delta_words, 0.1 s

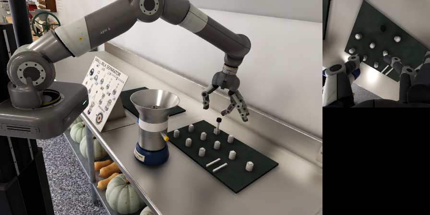R 277 440 930, -10 99 7, 91 12 -40, 57, tips 0 -49 176, 30 124 157, 0 32 178, -30 125 157. Base. Camera 620, 3 44 90, 100 -6 0

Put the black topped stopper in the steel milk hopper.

R right 23 down 20 away 37 tipnear 2 ccw 6 tipright 5 close 13t500512500i500500500m500497500r500500501 B500500500
